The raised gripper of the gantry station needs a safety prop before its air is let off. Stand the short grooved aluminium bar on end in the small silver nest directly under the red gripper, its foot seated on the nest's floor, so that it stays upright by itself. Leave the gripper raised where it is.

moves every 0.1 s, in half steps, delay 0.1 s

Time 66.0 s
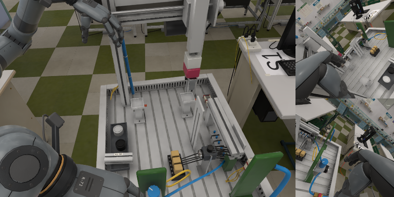C546 R477606287501600501599500485096t517487622i529606624m506607625r482607621e423578207 L455589406500600499401500515096t517513622i529394623m506393625r482393621e366600429

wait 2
Lr501511502
Lr504542495
Lr505563468
Lr503550450
Lr501523457
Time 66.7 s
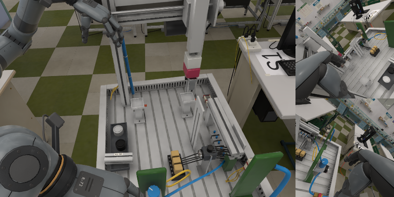C546 R477606287501600501599500485096t517487622i529606624m506607625r482607621e423578207 L455589406500600499401500515096t517513622i529394623m506393625r487450602e366600429

R500500500
Lr500501493
Lm500501500r500499495
L497506485499506502500t500494502i499506501m500506500
L494516460500514504500t500489502i499511501m500512500
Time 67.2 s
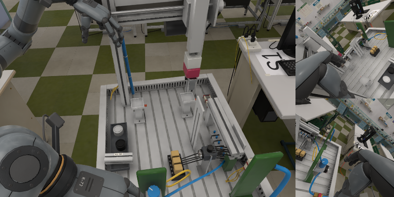C546 R477606287500600501599500485096t517487622i529606624m506607625r482607621e423578207 L455590406500600499401500516096t517513622i529394624m506394625r487460568e366600429

L495528443499522506500t500488501i499511500m500512500
L500538432499530506500t500488500i499512500m500512500
L506544430499534506500t500490500i499512500m500512500
L508546431497534505500t500488500i499506500m500512500
L510548435496534503500t500494500i500505500m500505500
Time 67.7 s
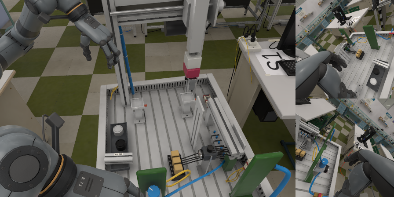C546 R477606287501600501599500485096t517487622i529606624m506607625r482607621e423578207 L455599389494600499409495540064t517495624i527414625m506413625r487460567e368601429

L513548439497534501500t500496500i500504500m500504500e510494503
L513550439498534499500t500501500i500501500m500501500e512492502
L514550441498536495500t500492499i500504500m500505499r500500499e513496500
L514552444498536492500t500499500i500501500m500501500r500499500e516496500
L515554447498534492500t500495500i500504500m500503500r500500499
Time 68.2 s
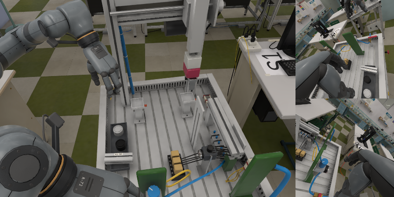C546 R477606287501600501599500485096t517487622i529606624m506607625r482607621e423578207 L458613372495600500427497568051t517486623i527419625m506420624r487460566e372599430

L516554450499532490500t500502500i500499500m500498500r500500501
L517552452499532488500t500501500i500499500
L516554454501532489500i500499500m500498500
L515556456500532487500
L513558459501532485500
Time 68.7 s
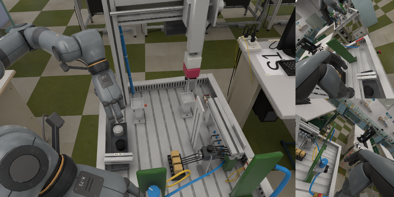C546 R477606287501600501599500485096t517487622i529606624m506607625r482607621e423578207 L463628359504600500452502588052t517487624i527419625m506419624r487460567e378597430

L514558462504532484500
L513560464504532484500
L513562468503530481500
L511566472506528481500
L509568475506528481500
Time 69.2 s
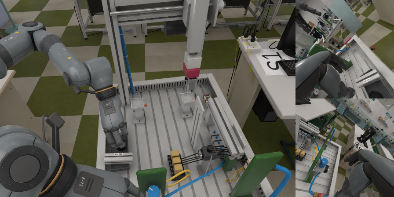C546 R477606287501600501599500485096t517487622i529606624m506607625r482607621e423578207 L467645349519598500480503598052t517487624i527419625m506419624r487460567e386595429

L507564483507524483500
L503556490505518487500
L500536496502512492500
L498514499
hold
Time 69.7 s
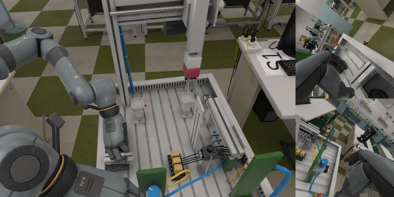C546 R477606287501600501599500485096t517487622i529606624m506607625r482607621e423578207 L468659345531595500498500600052t517487624i527419625m506419624r487460567e390601428

hold
L500500500t500499500
L500512500i500501500
L498526499499498502500t500491500i500504500m500504500r500500498
L499536497t500498500i500502500m500502500r500500499
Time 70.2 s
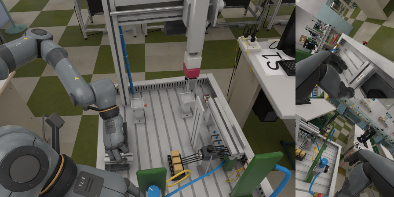C546 R477606287500600501599500485096t517487622i529606624m506607625r482607621e423578207 L468661345531595500498500600051t517486624i527419625m506419624r487460567e389602428

L497540496497498501500t500494500i500503500m500503500
L498536499t500502500i500501500r500500501
L497532501
L498524499
L500516500
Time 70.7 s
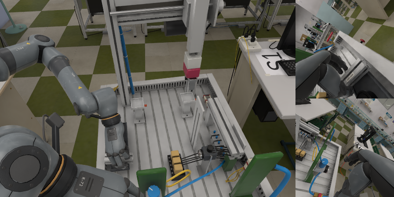C546 R477606287500600501599500485096t517487622i529606624m506607625r482607621e423578207 L467671344530595499496502600045t517483624i526422625m506422624r487460567e389607426

L500508500
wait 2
L500500500
Lt500497500i500503500m500502500
Lt500495500i500505500m500505500
hold
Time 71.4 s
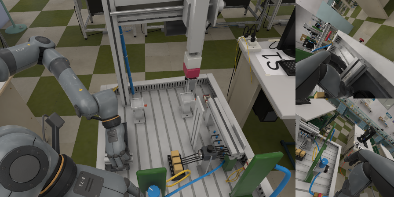C546 R477606287500600501599500485096t517487622i529606624m506607625r482607621e423578207 L467672345530595499496502600044t517484624i526423625m506423624r487460567e389609426

Lt500496500i500505500m500505500
Lt500496500i500505500m500505500
Lt500496500i500505500m500505500
Lt500496500i500505500m500505500
Lt500495500i500505500m500505500
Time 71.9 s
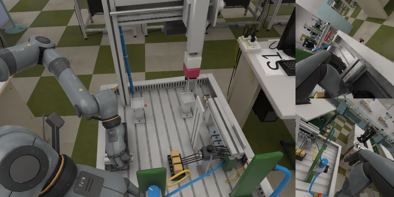C546 R477606287500600501599500485096t517487622i529606624m506607625r482607621e423578207 L467672345530595499496502600029t517477624i526431625m506431624r487460567e389609426

Lt500493498i500503499m500502499
Lt502478493i499510497m500509496r500500498
Lt504464486i499516494m500515493r500500497
Lt505461483i498520493m500518492
Li498521492m500520491r500500497
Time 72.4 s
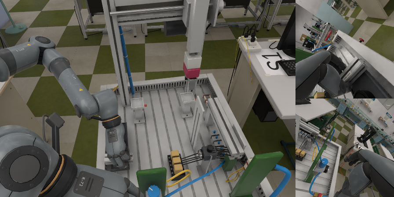C546 R477606287500600501599500485096t517487622i529606624m506607625r482607621e423578207 L467672345530595499496502600024t517474623i525433624m506433624r487459565e389609426

Li498521493r500500497
Lr500500497
Lt505462483r500500497
hold
L500496500r500499497
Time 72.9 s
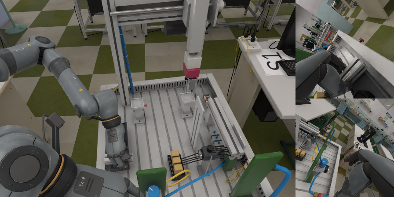C546 R477606287500600501599500485096t517487622i529606624m506607625r482607621e423578207 L467672345530595499496502600024t516473623i525433625m506433624r487459561e389609426

L500476500
L503454504496496498500
L506438515488490498500r500499499
L506432522480482496500
L509442525475478496500
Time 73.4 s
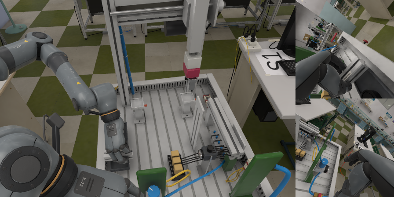C546 R477606287500600501599500485096t517487622i529606624m506607625r482607621e423578207 L468663346531595496493506600024t516473623i525433625m506433624r487458557e387603428

L511456526472476494500
L513466527472476494500
L513472527472476496500
L513478527472476496500
L511480526471476495500
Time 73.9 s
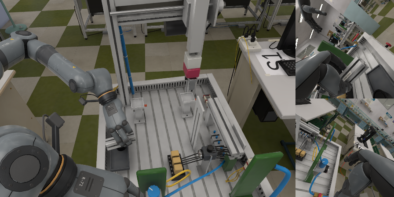C546 R477606287500600501599500485096t517487622i529606624m506607625r482607621e423578207 L471651353538590480472532591023t516473623i525433625m506433624r487458557e372604429

L512482525471476495500
L512486525472476496500
L512488525472476496500e464528483
L512488525471476498500
L511490526471478498500
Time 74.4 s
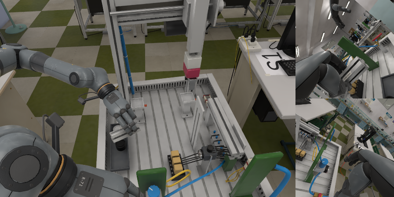C546 R477606287500600501599500485096t517487622i529606624m506607625r482607621e423578207 L475646359547581466455556570023t516473623i525433625m506433624r486458557e360614424

L511492526471478498500
L512490525471476498500
L512492525471476498500
L512494525471476498500
L512494525471476498500t507462483i498521492r500499499
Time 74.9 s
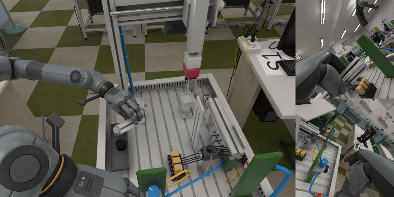C546 R477606287500600501599500485096t517487622i529606624m506607625r482607621e423578207 L479643366557570457443572541023t516473623i525434625m506433624r486458557e352623417

L512496525471476498500
L513496523471476498500e489510487
L513496523470476500500
L513496526470476500500
L514498524470476500500
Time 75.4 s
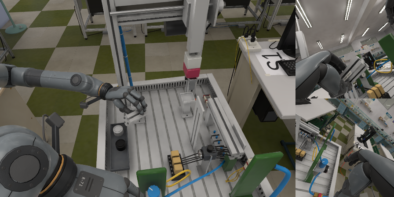C546 R477606287500600501599500485096t517487622i529606624m506607625r482607621e423578207 L483642373568556453439579505023t517473623i525434625m506434624r486457556e348627412

L514498524473476499500
L514500524472476501500
L514500524472476501500
L514500524472474501500
L514500524472474501500e512508499
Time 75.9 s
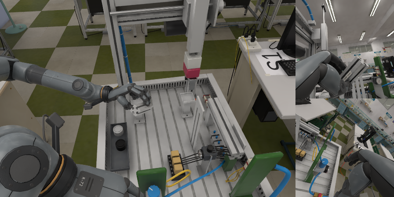C546 R477606287500600501599500485096t517487622i529606624m506607625r482607621e423578207 L487641380579544457441575470023t517473623i525434625m506434624r486457556e351622417

L516500525472476501500
L516500525472476501500
L517500523472476501500
L517502523474474502500
L519502524473474504500
